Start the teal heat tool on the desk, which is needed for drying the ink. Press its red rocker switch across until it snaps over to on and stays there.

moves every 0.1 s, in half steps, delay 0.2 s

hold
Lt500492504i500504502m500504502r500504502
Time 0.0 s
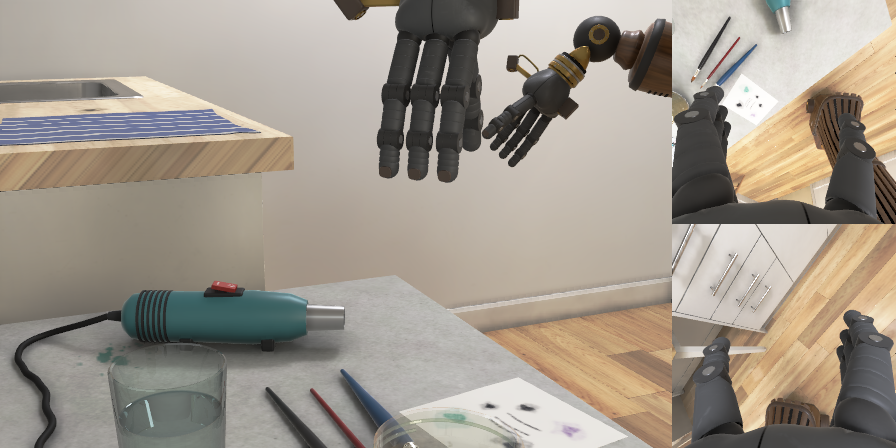C514 R568550595432573498536537586126t500425645i523574647m500574647r477574647e687526570 L521525414500600500541500591126t500576645i523426647m500426647r477426647e588471360

Lt500462511i500514506m500514506r500514506
Lt500429507i500537510m500537510r500537510
Lt500404490i500558507m500558507r500558507
Lt500413476i500546504m500546504r500546504
hold
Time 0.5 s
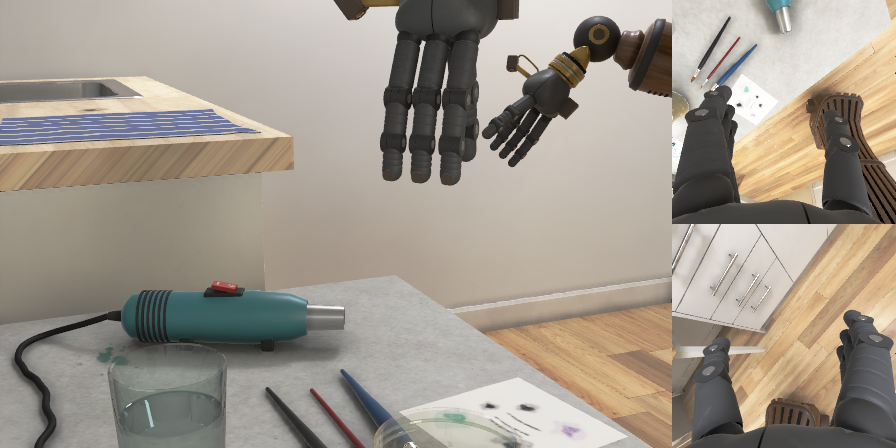C514 R568550595432573498536537586126t500425645i523574647m500574647r477574647e687526570 L521525414500600500541500591071t500535656i523447654m500447654r477447654e588471360

Lt500474486
Lt500490494i500509498m500517498r500509498
Lt500496496i500511491m500525490r500511491
Lt500508499i500509474m500523473r500509474
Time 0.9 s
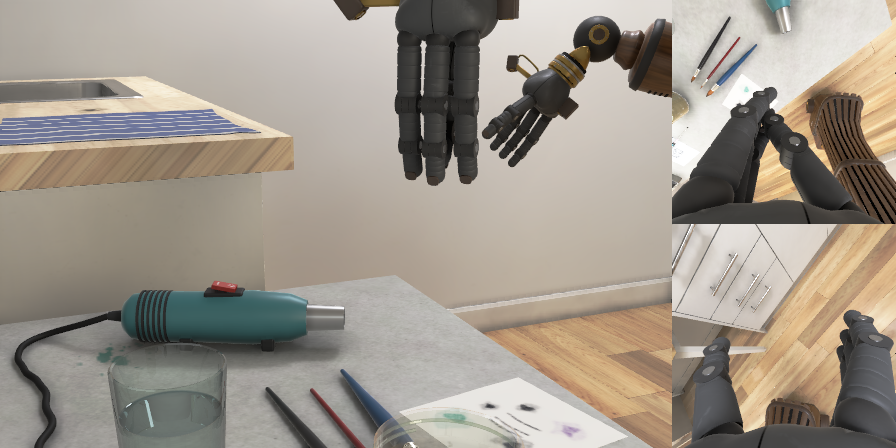C514 R568550595432573498536537586126t500425645i523574647m500574647r477574647e687526570 L521525414500600500541500591000t500480644i523484656m500470657r477484656e588471360

Lt500516500i500503459m500519456r500503459
Lt500516500i500493463m500513460r500493463
Lt500515502m500514468
Lt500508500i500493492m500502487r500493492
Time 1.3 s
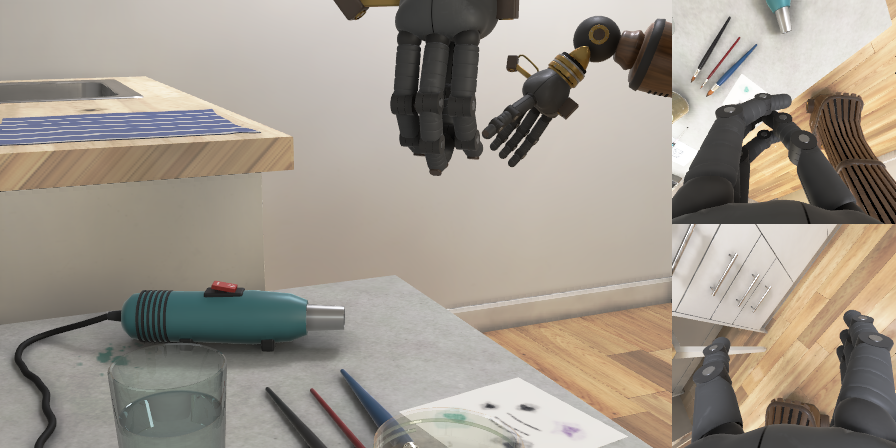C514 R568550595432573498536537586126t500425645i523574647m500574647r477574647e687526570 L521525414500600500541500591000t500489643i523498623m500477637r477498623e588471360

Lt500506500i500496497m500499496r500496497
Lt500502499m500500496
L489504506500496504500i500499499m500501496r500499499
L473508515504490512500t500501501m500501497
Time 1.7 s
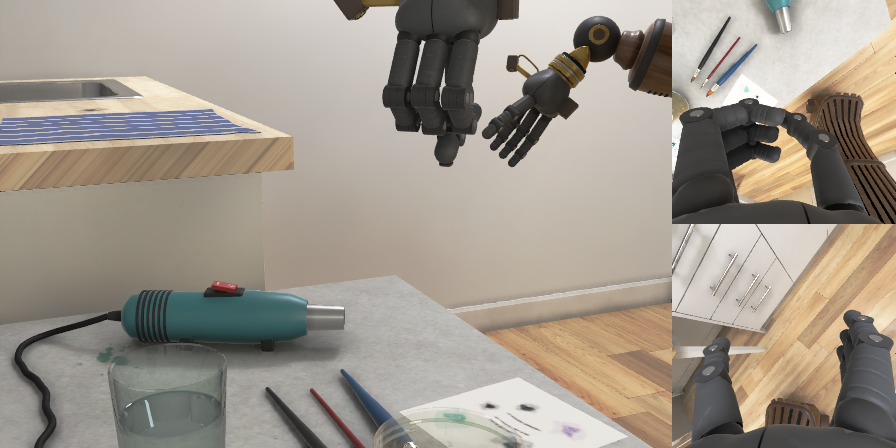C514 R568550595432573498536537586126t500425645i523574647m500574647r477574647e687526570 L521525414500600500541500591000t500499643i523490609m500487613r477490609e588471360

L456516524505484519500m500501498
L445522530505480526500
L439524534504478527500t500499501m500501499
L435524532504476527500
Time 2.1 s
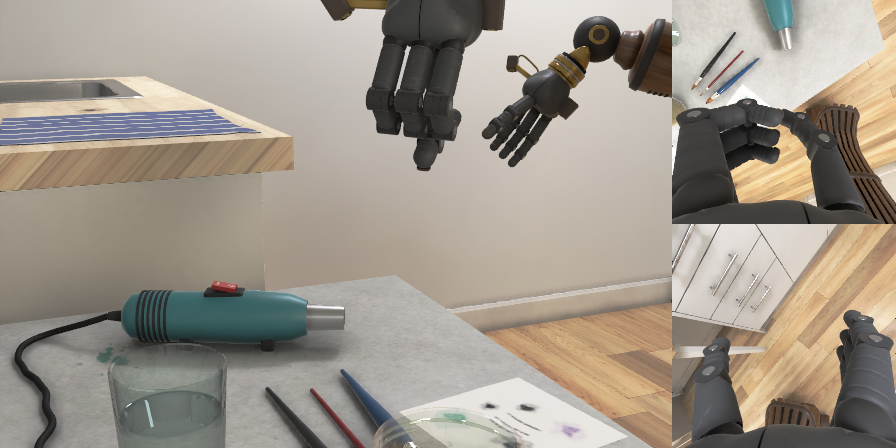C514 R568551595432573498537537586126t500425645i523574647m500574647r477574647e687527570 L514528418489599502533501594000t500501644i523489608m500488609r477489608e588484366

L438526531504476527500
L441528528506478528500
L445530524505478530500
L452530518505476530500
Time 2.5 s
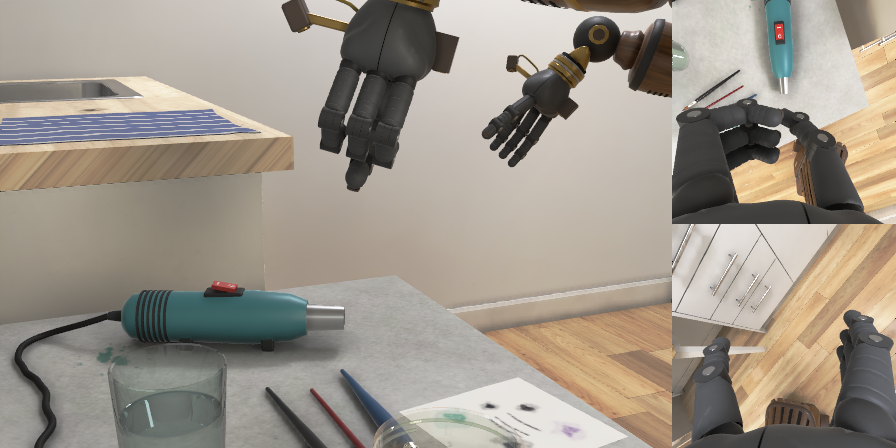C514 R568551595432573498537537586126t500425645i523574647m500574647r477574647e687527570 L500533425470595502516503599000t500500645i523489608m500489608r477489608e587499380

L463528513505478526500
L474524507503484520500
L486514503501490513500
L496506500502496507500
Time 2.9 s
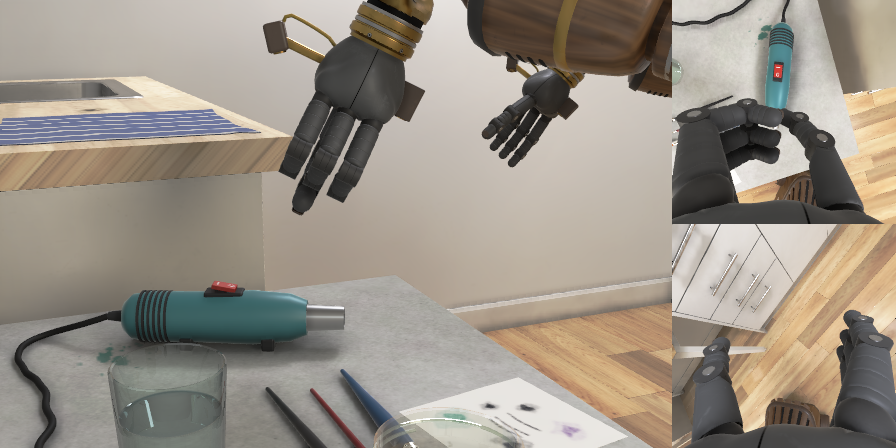C514 R568551595432573498537537586126t500425645i523574647m500574647r477574647e687527570 L490540429452588499499500600000t500500645i523489608m500489608r477489608e591508388

hold
hold
L498500499
L482504497
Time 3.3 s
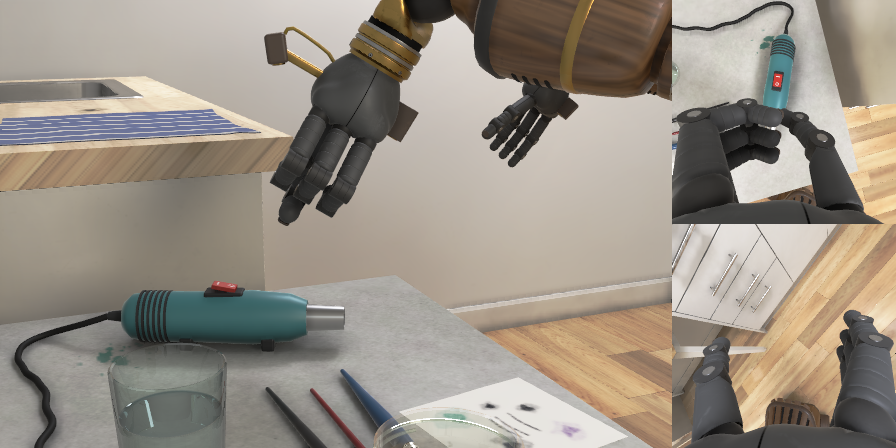C514 R568551595432573498536537586126t500425645i523574647m500574647r477574647e687527570 L488541429448585498496500600000t500500645i523489608m500489608r477489608e592509388

L461510495
L447518494
L441524492
L449530493
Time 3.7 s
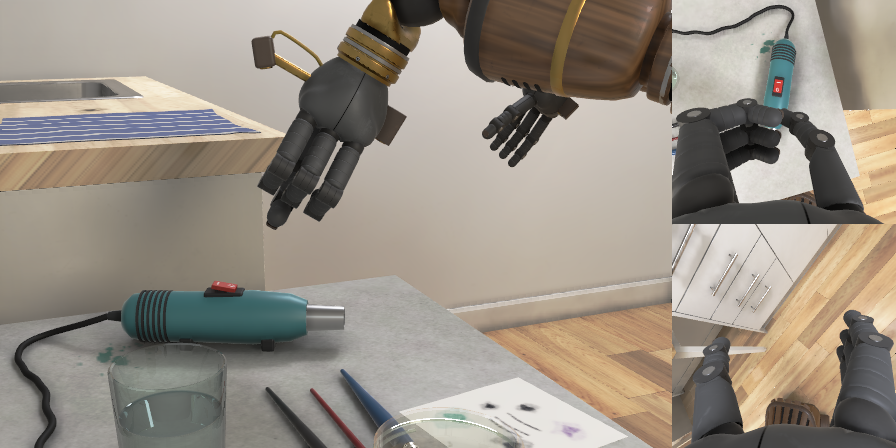C514 R568551595432573498536537586126t500425645i523574647m500574647r477574647e687527570 L483543428448585498496500600000t500500645i523489608m500489608r477489608e588510393

L462532493
L478530496
L490528498
L498526499
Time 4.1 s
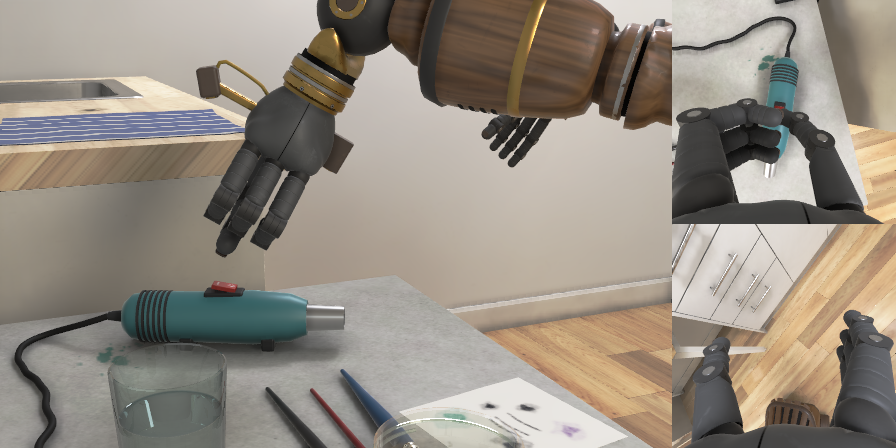C514 R568551595432573498537537586126t500425645i523574647m500574647r477574647e687527570 L472549426448586498496500600000t500500645i523489608m500489608r477489608e583511400

L498524499
L498526499
L499530497498500499500
L501526496t500502501
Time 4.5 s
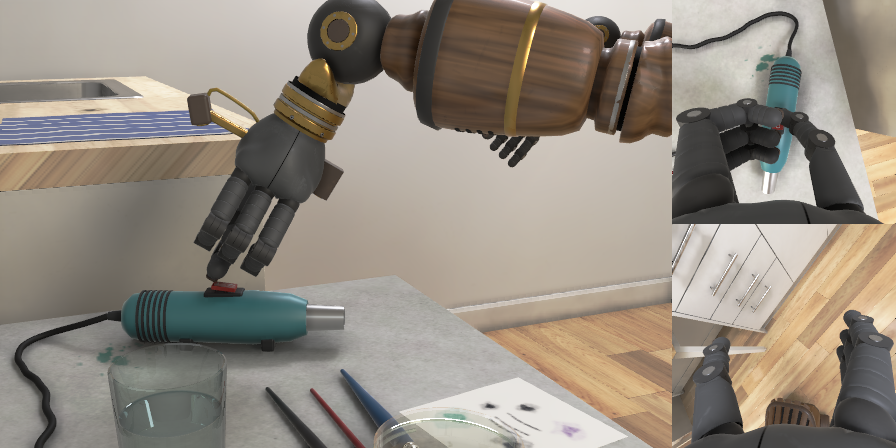C514 R568551595432573498536537586126t500425645i523574647m500574647r477574647e687526570 L471554426448585498496500600000t500499645i523489608m500489608r477489608e583512401

L502526494t500504502
hold
hold
hold
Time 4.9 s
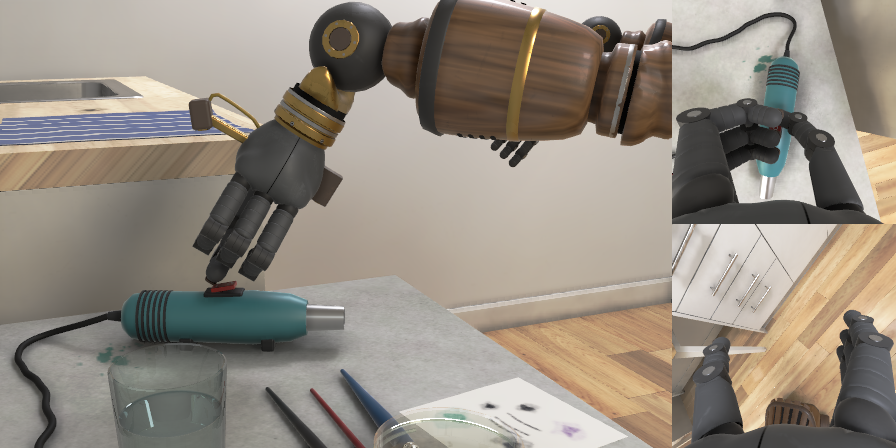C514 R569551595432573498536537586126t500425645i523574647m500574647r477574647e687526570 L471555427446584498497500600000t500497642i523489608m500489608r477489608e583512403

L505498493t500505504
L509470493t500506504
L516438498t500506504
L530414501t500501501
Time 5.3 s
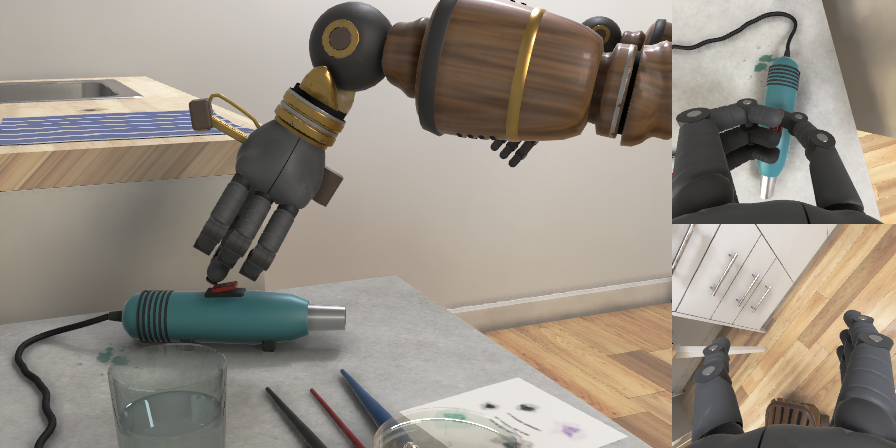C514 R568551595432573498536537586126t500425645i523574647m500574647r477574647e687527570 L472554426448585498496501600000t500499644i523489608m500489608r477489608e583512401

R504498501 L551410503t500498499
L566420502
L566438502
L555454502
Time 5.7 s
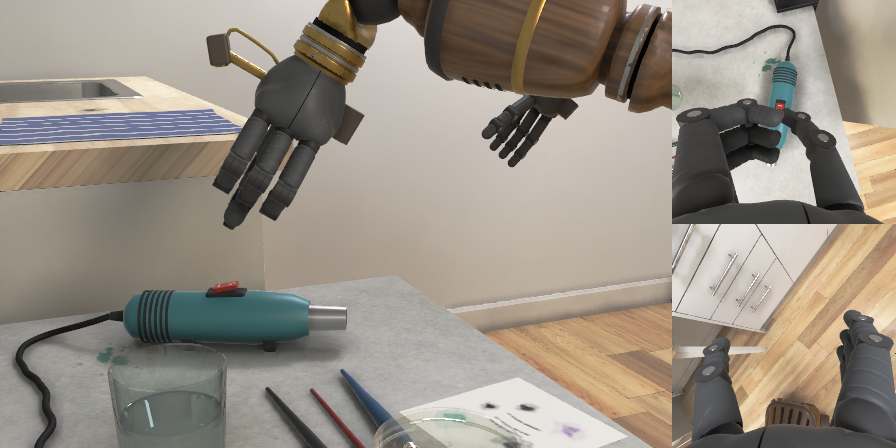C514 R568551595432573498536537586126t500425645i523574647m500574647r477574647e687527570 L480537427448585498496501600000t500501646i523489608m500489608r477489608e586506389

L532476502
L511492500
hold
hold
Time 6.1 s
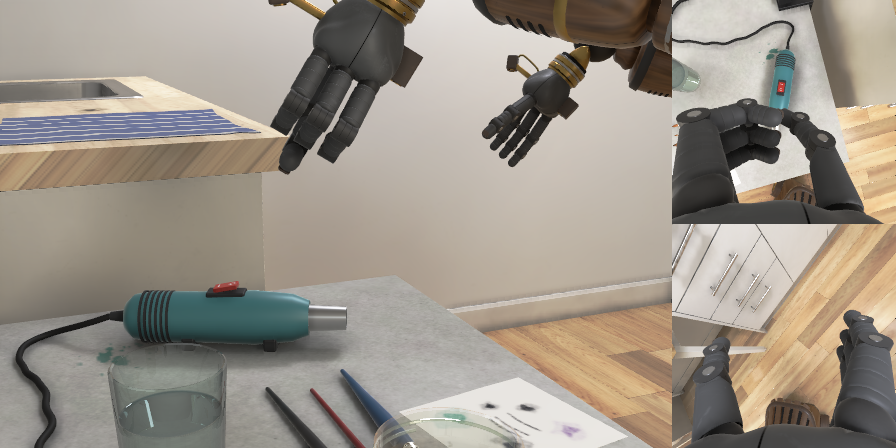C514 R568550595432573498536537586126t500425645i523574647m500574647r477574647e687526570 L489529427448585498496500600000t500500645i523489608m500489608r477489608e588502382

hold
hold
hold
L500498500
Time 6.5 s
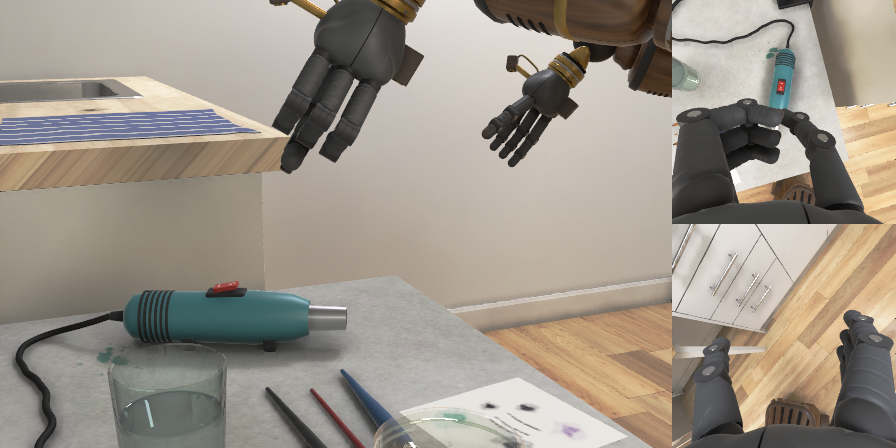C514 R568551595432573498537537586126t500425645i523574647m500574647r477574647e687526570 L489529427448585498496500600000t500500645i523489608m500489608r477489608e588502382

hold
L501498498
hold
hold
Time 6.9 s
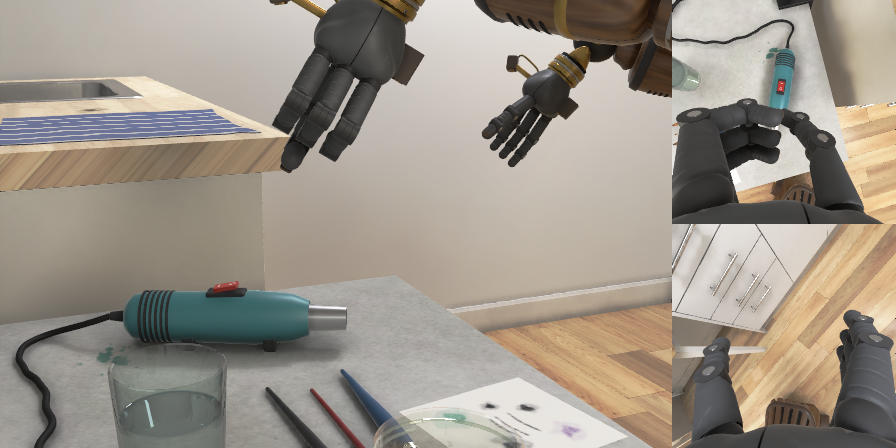C514 R568551595432573498536537586126t500425645i523574647m500574647r477574647e687526570 L489528427448585498496500600000t500500645i523489608m500489608r477489608e588502382

hold
hold
hold
hold
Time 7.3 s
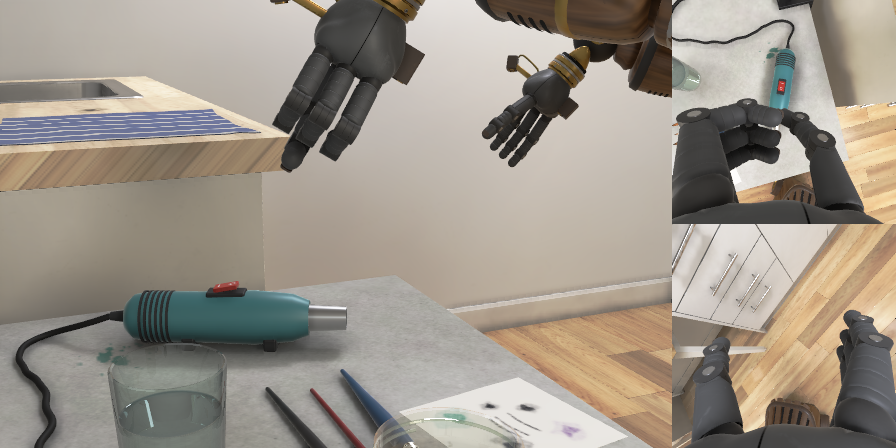C514 R568551595432573498536537586126t500425645i523574647m500574647r477574647e687526570 L489528427448585498496500600000t500500645i523489608m500489608r477489608e588502382

hold
hold
hold
hold
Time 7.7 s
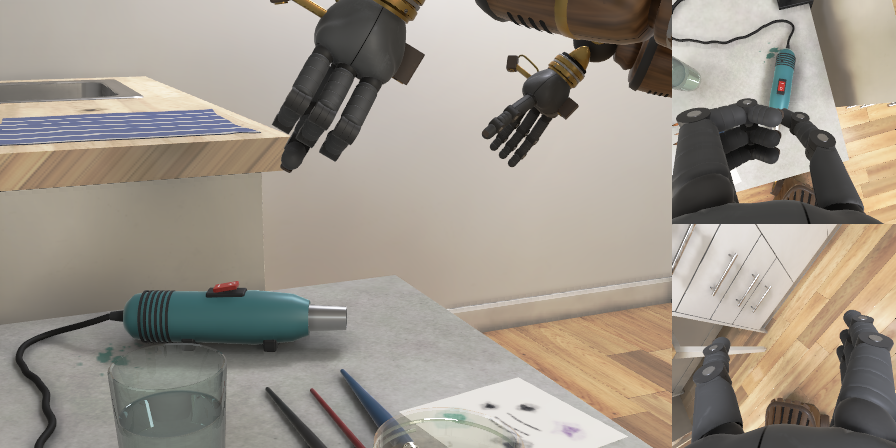C514 R568551595432573498536537586126t500425645i523574647m500574647r477574647e687526570 L489528427448585498496500600000t500500645i523489608m500489608r477489608e588502382

hold
hold
hold
hold
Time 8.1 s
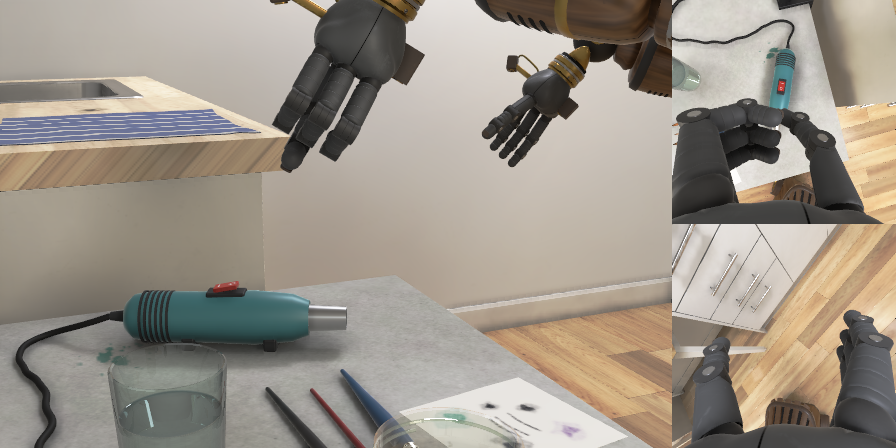C514 R568551595432573498536537586126t500425645i523574647m500574647r477574647e687526570 L489528427448585498496500600000t500500645i523489608m500489608r477489608e588502382

hold
hold
hold
hold
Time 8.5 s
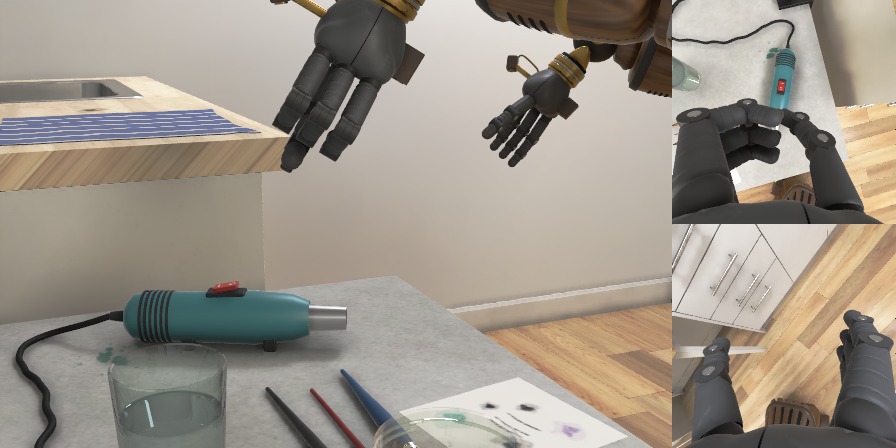C514 R568551595432573498536537586126t500425645i523574647m500574647r477574647e687526570 L489528427448585498496500600000t500500645i523489608m500489608r477489608e588502382

hold
hold
hold
hold
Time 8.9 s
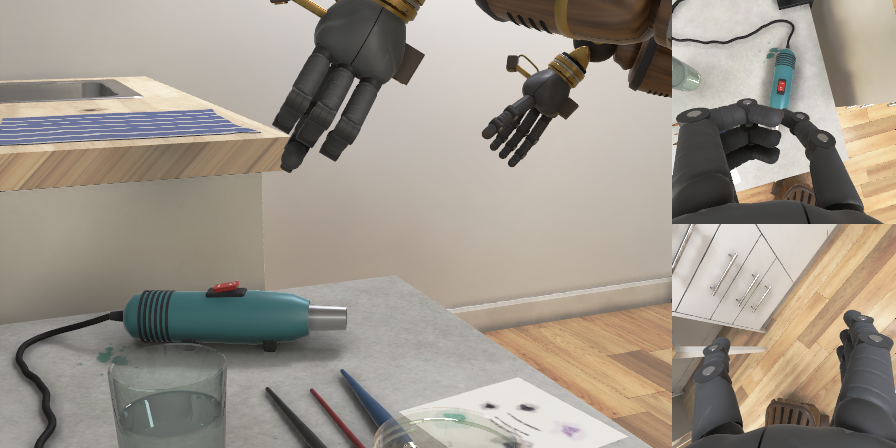C514 R568551595432573498536537586126t500425645i523574647m500574647r477574647e687526570 L489528427448585498496500600000t500500645i523489608m500489608r477489608e588502382

hold
hold
hold
hold
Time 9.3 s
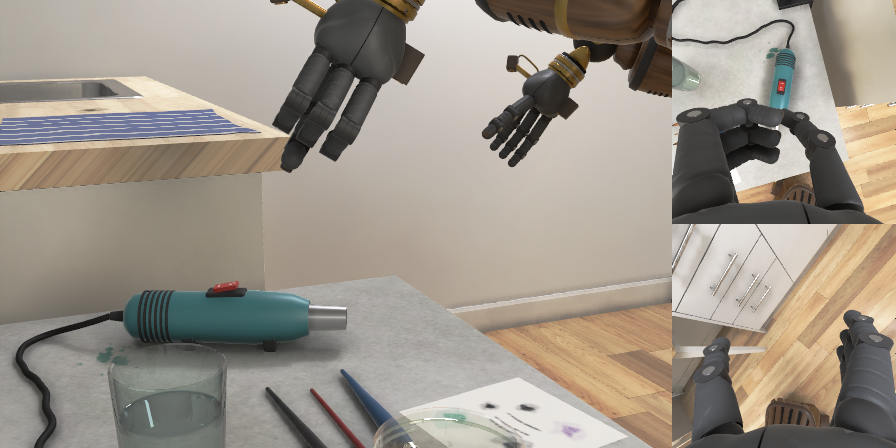C514 R568551595432573498536537586126t500425645i523574647m500574647r477574647e687526570 L489528427448585498496500600000t500500645i523489608m500489608r477489608e588502382

hold
hold
hold
hold
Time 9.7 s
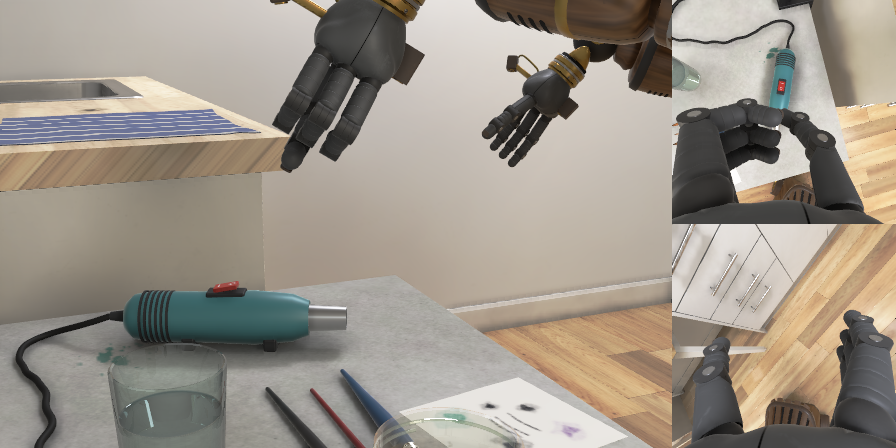C514 R568551595432573498536537586126t500425645i523574647m500574647r477574647e687526570 L489528427448585498496500600000t500500645i523489608m500489608r477489608e588502382

done
